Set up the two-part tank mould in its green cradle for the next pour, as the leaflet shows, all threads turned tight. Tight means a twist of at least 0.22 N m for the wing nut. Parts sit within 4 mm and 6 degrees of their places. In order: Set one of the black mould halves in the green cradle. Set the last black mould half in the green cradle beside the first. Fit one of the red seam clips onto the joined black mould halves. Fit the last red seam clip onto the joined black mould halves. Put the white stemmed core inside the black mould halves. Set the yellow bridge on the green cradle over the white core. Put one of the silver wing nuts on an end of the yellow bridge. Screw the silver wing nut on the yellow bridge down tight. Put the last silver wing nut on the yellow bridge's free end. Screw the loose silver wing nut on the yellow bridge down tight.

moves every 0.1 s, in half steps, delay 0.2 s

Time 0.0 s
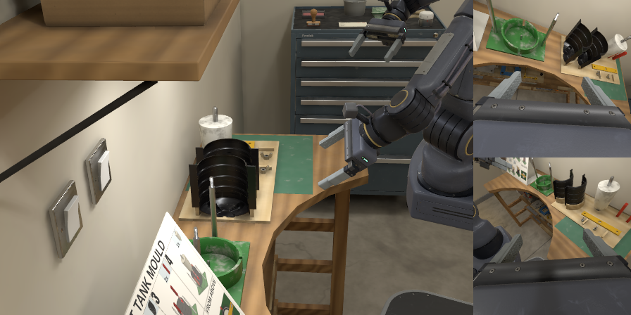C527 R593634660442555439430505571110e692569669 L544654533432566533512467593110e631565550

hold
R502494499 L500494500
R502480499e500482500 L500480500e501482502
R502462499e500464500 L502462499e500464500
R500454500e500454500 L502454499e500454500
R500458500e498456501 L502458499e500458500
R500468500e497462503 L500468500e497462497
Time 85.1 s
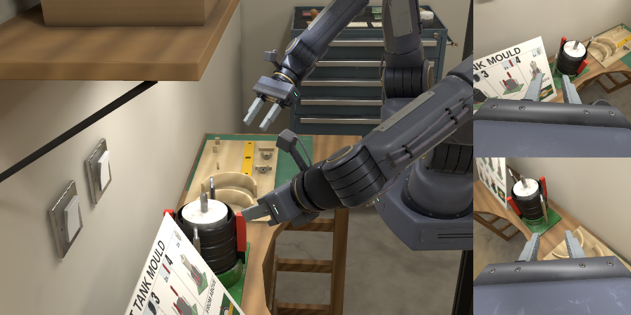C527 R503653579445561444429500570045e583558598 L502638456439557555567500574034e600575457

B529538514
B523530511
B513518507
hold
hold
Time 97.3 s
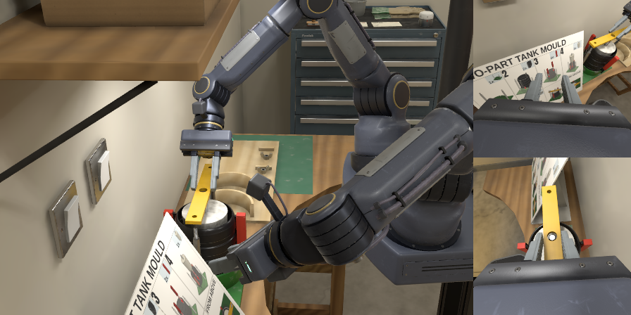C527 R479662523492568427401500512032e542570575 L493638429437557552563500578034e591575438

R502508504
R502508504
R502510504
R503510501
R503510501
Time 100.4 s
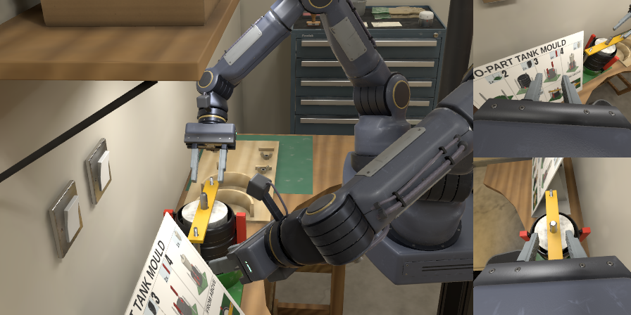C527 R482658535492570429401499510048e546566581 L493638429437557552563500577034e591575438

R535496607518490501500
R536502609519490503500e527484527
R539504610520490502500
R539504610520490500500
R537504606520490500500
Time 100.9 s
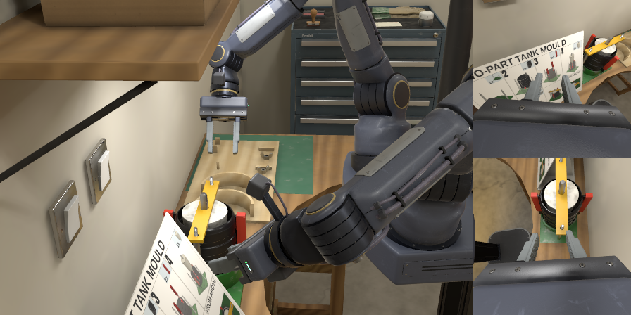C527 R492657565496582442400496501048e555561591 L493638429437557552563500577034e591575438

R537508610520490502500
R537514610520490502500
R535520607522490501503
R535528607525488502500e502500510
R535534607525488502500
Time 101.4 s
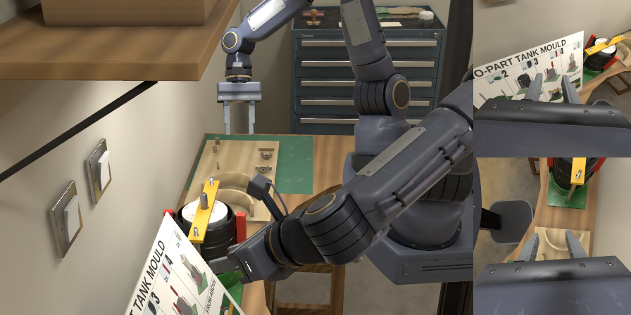C527 R502661594499591459400495491049e560559599 L493638429437557552563500577034e591575438

R531542602525488502500
R531548602525488502500
R530554600527488501500
R529558597527488501500
R526562585525488502500
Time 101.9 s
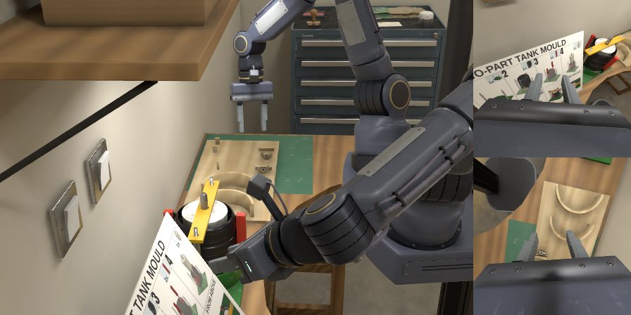C527 R509672619501598478402497480051e556560602 L493638429437557552563500578034e591575438

R525568578523490503500
R519570564519492503500
R515574550514494503500
R511572535510496502500
R508568523507496501500
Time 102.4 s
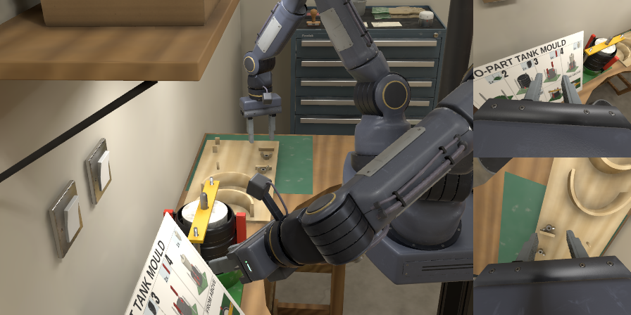C527 R515693638500600498404500471051e544567607 L493638429437557552563500578034e591575438

R506552513
R504534505
R501516502
hold
hold
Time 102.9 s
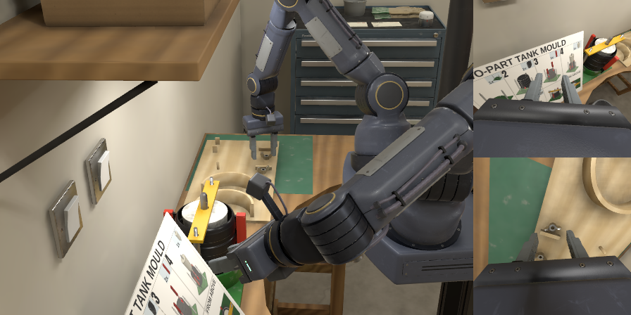C527 R516703641500600500405500470051e536574612 L493638429437557552563500578034e591575438

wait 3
R502500499
hold
hold
R503506501
R503514501
R501526502500502500500
R501534502
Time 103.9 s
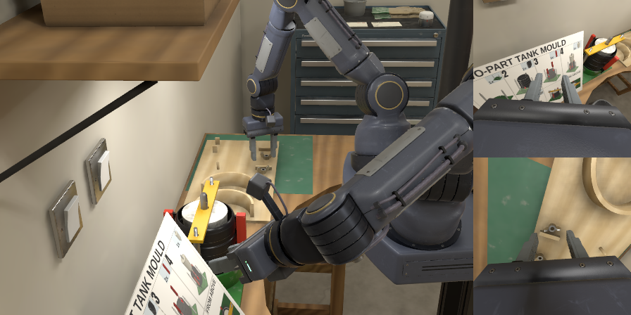C527 R516705640500600500405500470051e535575613 L493638429437557552563500578034e591575438

R503534501
R503528501
R500518500
R500510500
hold
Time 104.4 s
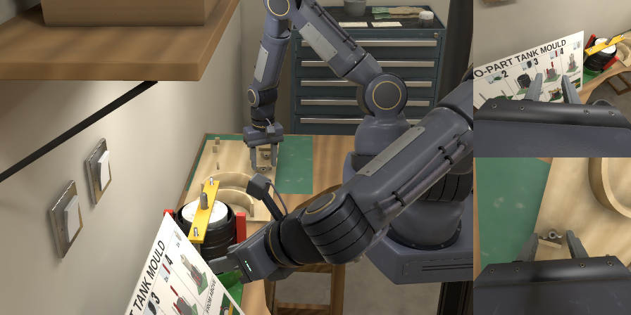C527 R516713641500600500404500471051e530581617 L493638429437557552563500578034e591575438

hold
R503498501500500500460
R503498501500500500460
R501500502500500500460
R501500502
R503500501500500500460
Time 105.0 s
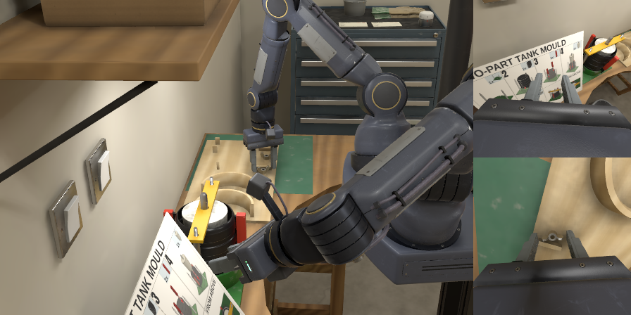C527 R516713641500600500404500471039e530581617 L493638429437557552563500578034e591575438

R503500501500500500490
R502498499500500500490
R500498500500500500490
R501500502
hold
hold
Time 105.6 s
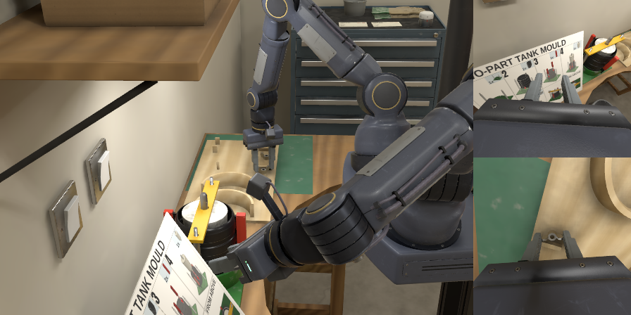C527 R516713641501600500404501471039e530581616 L493638429437557552563500578034e591575438

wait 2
R503488501501498502500
R502472499498494501500
R502452499498490501500
R500436496500486500500e534458463
R500424489500480500500e544452455
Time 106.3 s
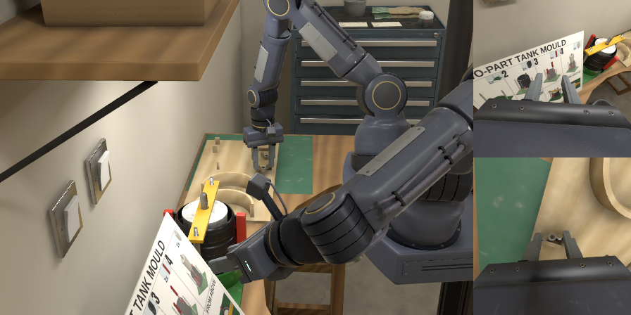C527 R516709640500600500405500468039e533577615 L493638429437557552563500578034e591575438

R498420479500474500500e551450456
R493424468500470500500e555454461
R490428456502466499500e558460462
R488440448501466497500
R487446440499464498500
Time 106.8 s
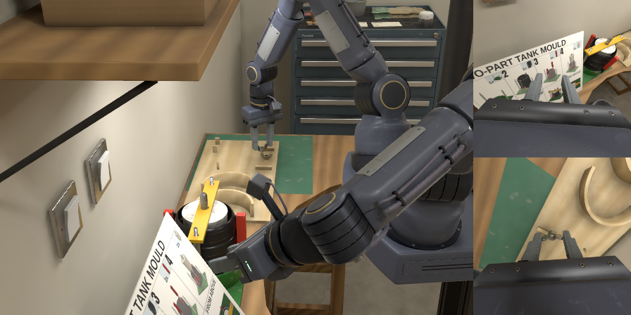C527 R514689635499600500415499447039e548565604 L493638429437557552563500578034e591575438

R486450437500464500500
R486454437500464500500
R486456438498464501500
R484456437498464501500
R486454437500464500500
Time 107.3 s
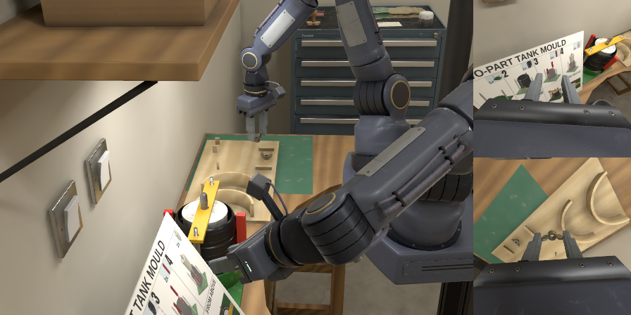C527 R510675618500600501438501422039e560558598 L493638429437557552563500578034e591575438

R485454435500464500500
R484456433500464500500
R482458434500464500500
R479460433498464501500
R478462429497464499500
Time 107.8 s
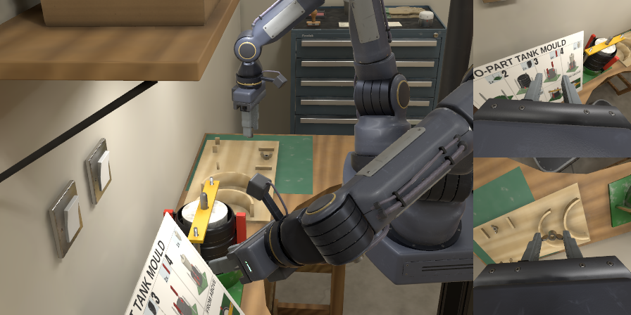C527 R505662598500600501470501405039e567556596 L493638429437557552563500578034e591575438

R474466426499464498500e491502469
R471472423500466500500e485504461
R470478421498466501500
R468482420498468501500
R465490424500470500500
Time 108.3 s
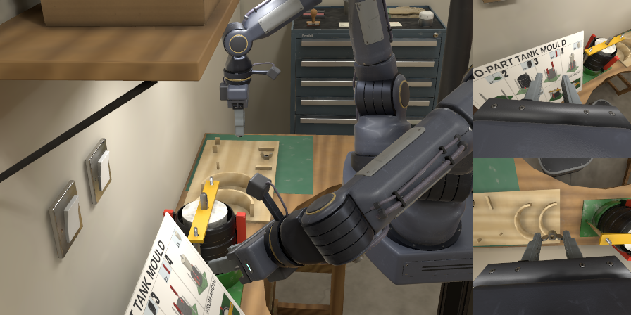C527 R498654580500600500500500400039e565557589 L493638429437557552563500578034e591575438

R463494425500472500500
R462498427498474501500
R463502429498476501500
R469508439498480501500
R478514455498484501500
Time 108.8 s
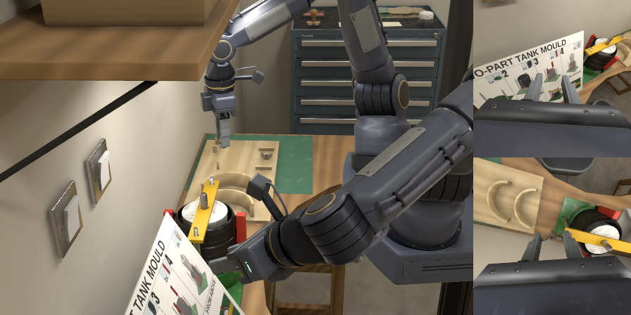C527 R487652558501600500527500404039e555562577 L493638429437557552563500578034e591574438

R486516473499490503500
R495512489
hold
R503500503500500500500
hold
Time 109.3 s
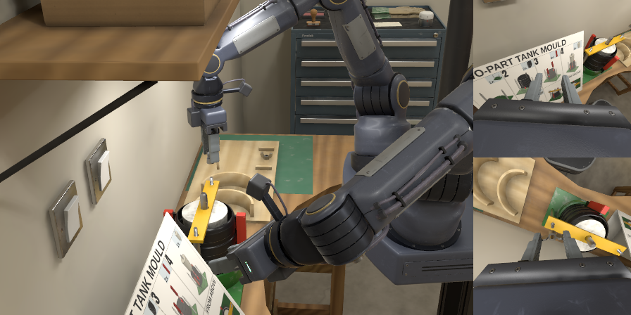C527 R483656549500600500536500407039e551565573 L493638429437557552563500578034e591574438

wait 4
R502498504
hold
hold
hold
R503502501
R501506502
R500508500
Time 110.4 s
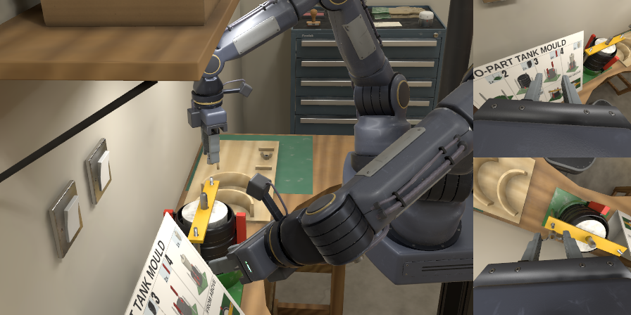C527 R483656549500600500536500407039e551565573 L493638429437557552563500578034e591574438

R500508500
R503510501
R503510501
R503510501
R501510502
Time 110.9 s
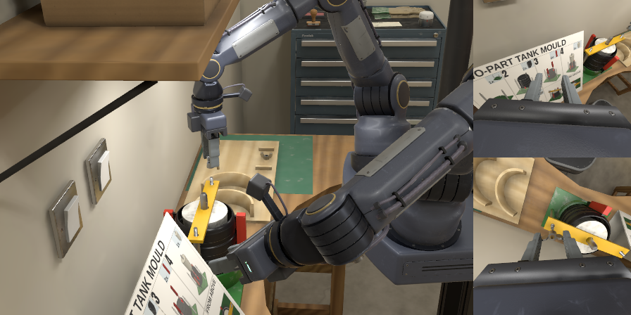C527 R482659549500600500536500407039e550566572 L493638429437557552563500578034e591574438

R501510502
R503508501
R503508503
R503510503e498504490
R502510504
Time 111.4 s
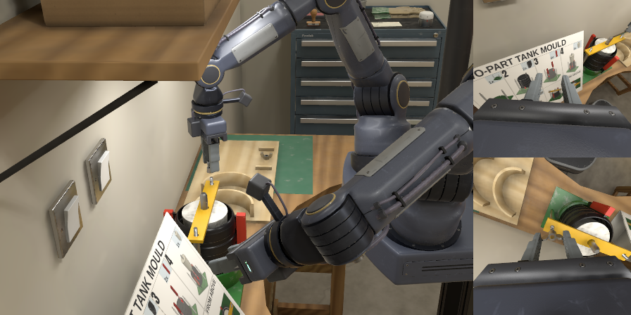C527 R482662549500600500536500407039e549567572 L493638429437557552563500578034e591574438

R501508502
R501510502
R503510501
R503508503
R502508504
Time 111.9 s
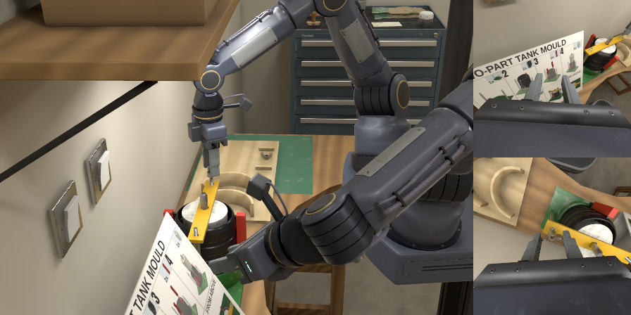C527 R482665549500600500536500407039e548568570 L493638429437557552563500578034e591574438

R501510502
R503510501
R503510501
R503508503
R502506504500508500500
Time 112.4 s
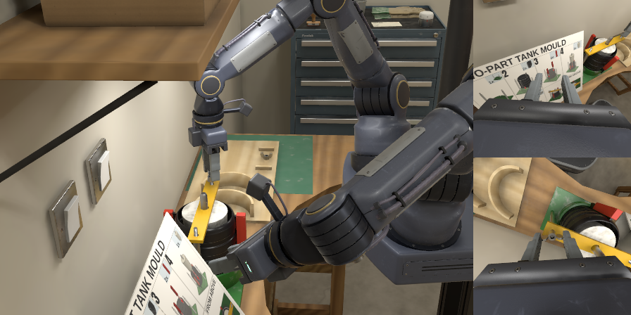C527 R482668549500600500536500407039e547569570 L493638429437557552563500578034e591574438

R501502502500522500500
R501502502500532500500
R501502502500534500500
R501502502500536500500
R501502502500536500500
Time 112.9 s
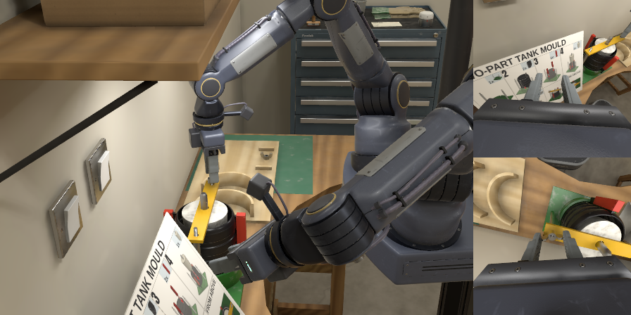C527 R482668549500600500517500401039e547569567 L493638429437557552563500578034e591574438

R501502502500536500500
R501502502500536500500
R501502502500536500500
R501502502500536500500
R501502502500536500500
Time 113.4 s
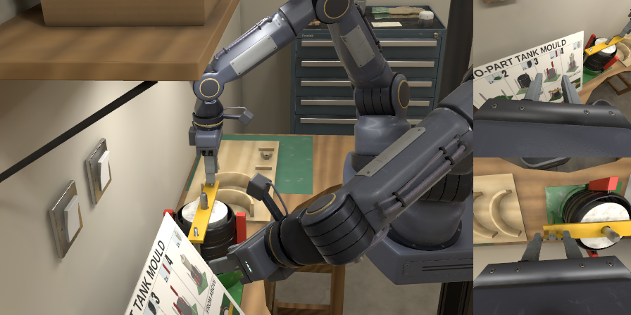C527 R482668549500600500481500402039e548570564 L493638429437557552563500578034e591574438

R501502502500536500500e506506480
R501502502500536500500
R501502502501536502500
R501502502501536502500
R501502502500536500500
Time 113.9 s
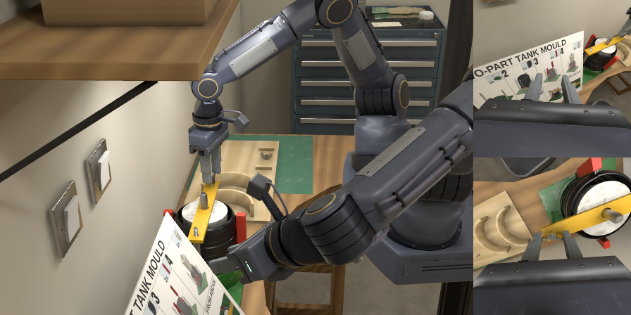C527 R482668549500600500454500411039e550571560 L493638429437557552563500578034e591574438

R501502502498526501500
R501502502500514500500
R501502502500504500500
hold
hold
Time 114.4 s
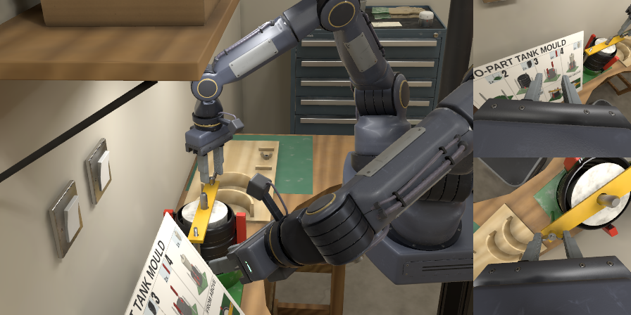C527 R482668549500600500438500422039e550572558 L493638429437557552563500578034e591574438

R501498502
hold
hold
hold
R501498502500500500512
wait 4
R503500503
R499498507
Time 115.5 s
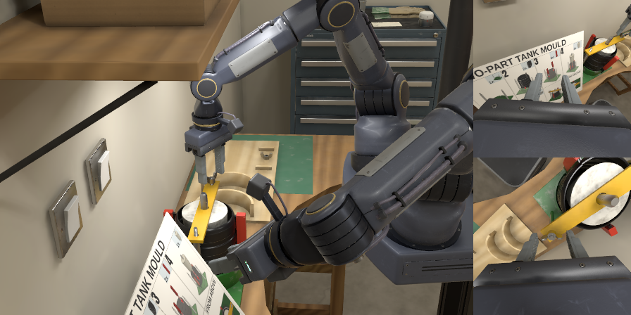C527 R482668549500600500438500422051e550572558 L493638429437557552563500578034e591574438

R487494516
R480494524500500500490
R481496528
R494498531
R510498539498498501500
R526500539499496503500
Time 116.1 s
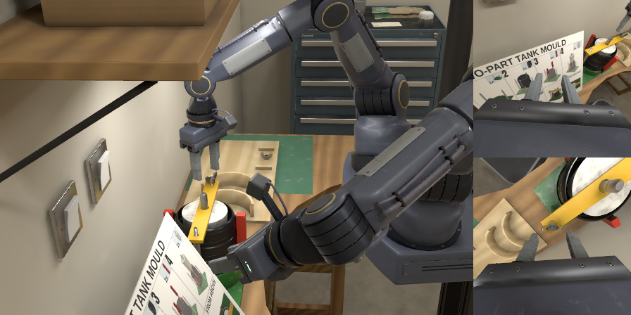C527 R478667553501600500438501422051e547572561 L492638429437557552563500578034e591574438

R536500528501496502500
R544498511
R546498495500498500500
R541500480500498500500
R535500465499496498500
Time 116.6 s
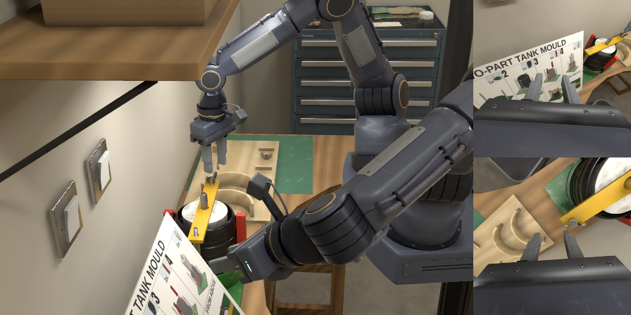C527 R486668559500600500440500420041e554567565 L493638429437557552563500577034e591574438

R519498459
R499498461500498500500
R480500469500498500500
R467500484500496500500
R457500501
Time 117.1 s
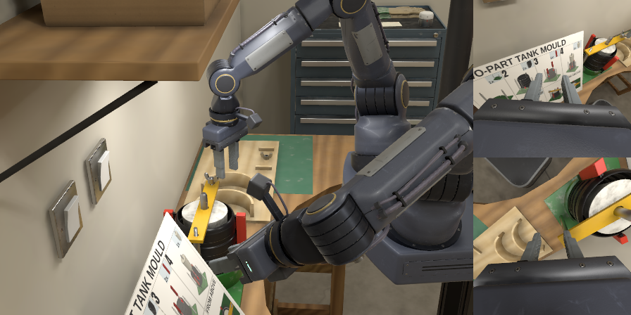C527 R490668550500600500442500419040e555568561 L493638429437557552563500578034e591574438

R456500519498498501500
R462500534498498501500e471512508
R475500543500498500500
R497500543500498500500
R515498539500498500500
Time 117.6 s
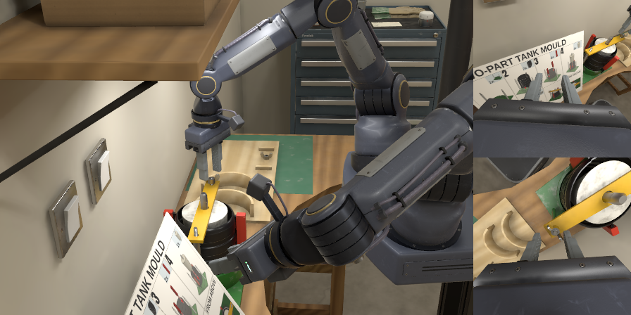C527 R480668553500600500444500417041e548571562 L492638429437557552563500578034e591574438

R532498530500496500500
R543498514
R547498493500498500500
R544500476500498500500
R536500467500496500500
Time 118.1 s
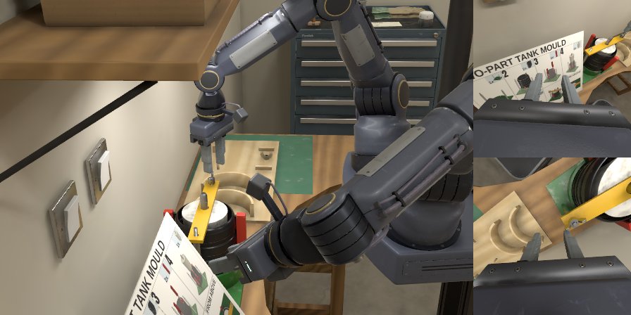C527 R487668559500600500446500416041e553567566 L493638429437557552563500577034e591574438

R518498462
R497498462500498500500
R478500470500498500500
R467500484499496498500
R457500501
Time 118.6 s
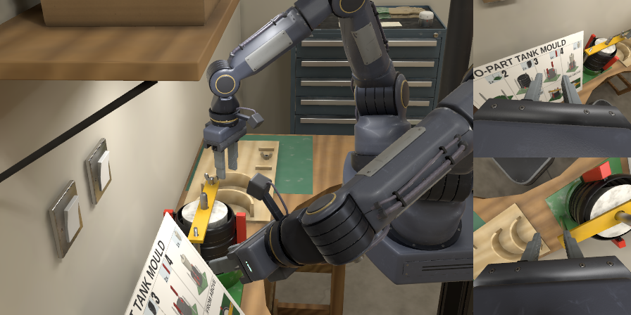C527 R490668551500600501447500415040e555568561 L493638429437557552563500577034e591574438

R455500517498498501500
R460498533499498503500
R475498543
R497500543500498500500e495498513
R515500539500498500500e507490512
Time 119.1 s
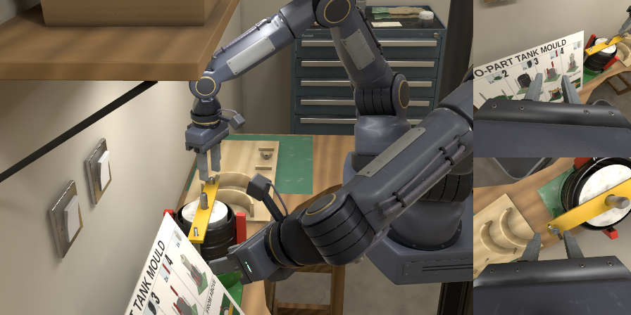C527 R479668554500600500450500414041e547571564 L492638429437557552563500578034e591574438

R532498528500496500500e520484511
R544498511
R550500494500498500500
R545500478500498500500
R536498467502496499500
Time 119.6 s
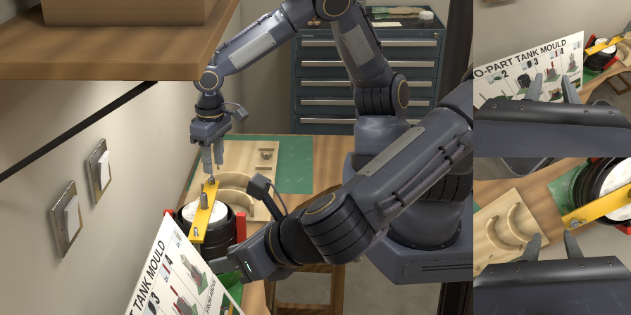C527 R487668559500600500451499413041e552567566 L493638429437557552563500577034e591574438

R518498462
R497500462500498500500
R478500470497498499500
R465500485497496499500
R454500500
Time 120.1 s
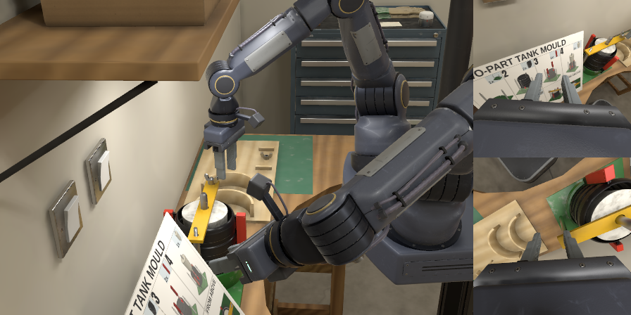C527 R490668551500600501453500412040e554568562 L493638429437557552563500577034e591575438

R455500517501498502500
R462498532501498502500
R477498543
R497500543498498501500
R517500539500496500500
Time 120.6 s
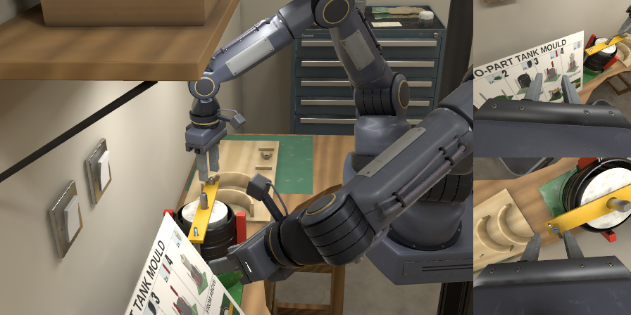C527 R479668554500600500456500410041e546571564 L492638429437557552563500578034e591574438

R533498527
R544498511500498500500
R550500494500498500500
R545500478500498500500
R534498468500496500500
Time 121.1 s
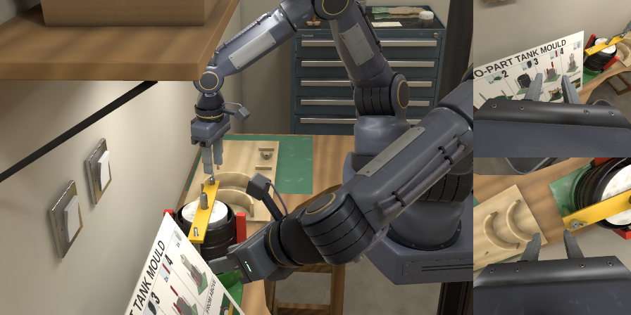C527 R485669560500600500458500409041e552567568 L493638429437557552563500577034e591574438

R515498463e510504474
R496500465
R476500471500498500500
R463500481500496500500
R454500500
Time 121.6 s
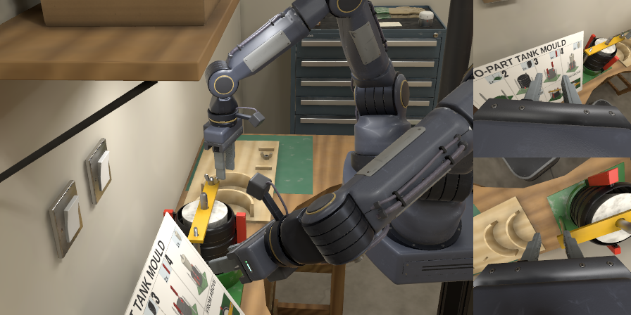C527 R489669552500600500459500409040e553568562 L493638429437557552563500578034e591574438

R460504509498498501500
R484514503498498501500
R504518494
R508510494
hold
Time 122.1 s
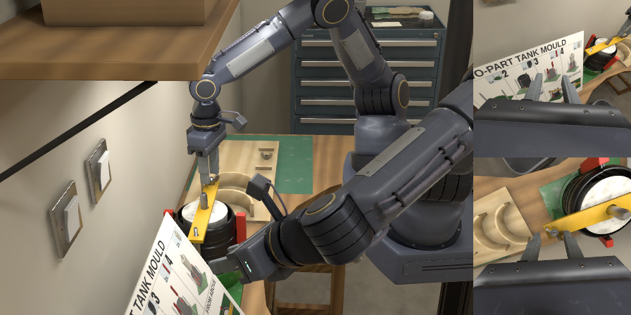C527 R481671550500600500462500408041e548572561 L492638429437557552563500578034e591574438

hold
R501498502500500500460
hold
hold
R503498503
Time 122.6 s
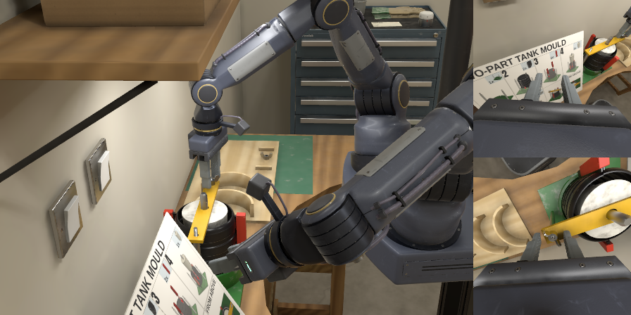C527 R482672549500600500462500408033e548572561 L493638429437557552563500578034e591574438

hold
hold
R504500505500502500500
R504500505500528500500
R504500505500562500500
R504500505500580500500
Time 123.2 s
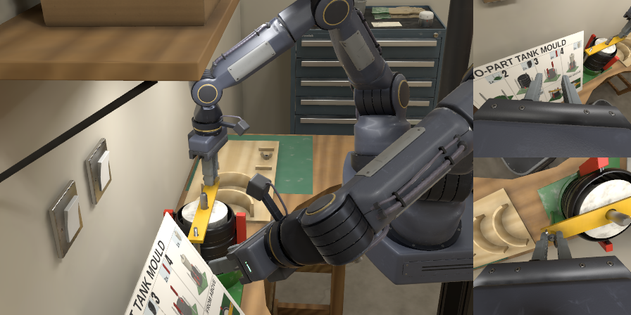C527 R482672549500600500455500411015e548572560 L493638429437557552563500578034e591574438

R503500503500584500500
R502500504500572500500
R502500504500558500500e507514471
R502500504500548500500
R502500504502546499500
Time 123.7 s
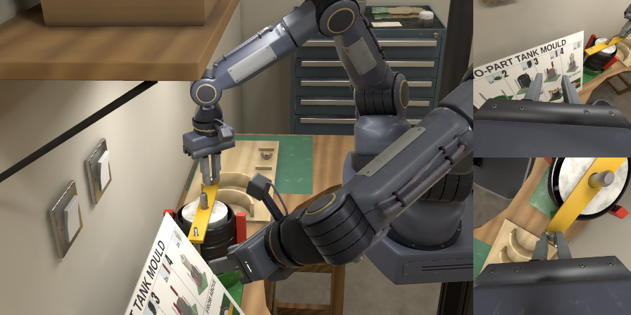C527 R482672549500600500411500454015e550574553 L493638429437557552563500578034e591574438

R502500504502546499500
R502500504500546500500
R502500504500546500500
R502500504500548500500
R502500504500546500500
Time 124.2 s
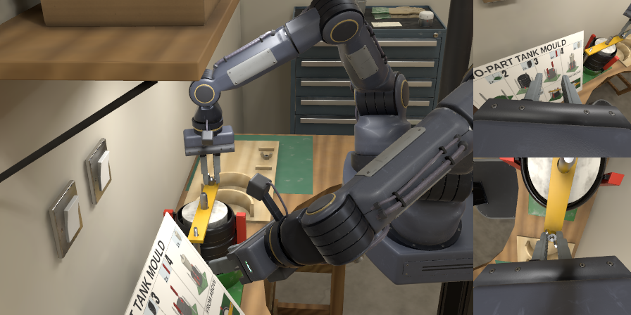C527 R482672549500600500400500496015e551577548 L493638429437557552563500578034e591574438

R502500504500546500500
R502500504501548502500
R502500504501546502500
R501498502500496500500
hold
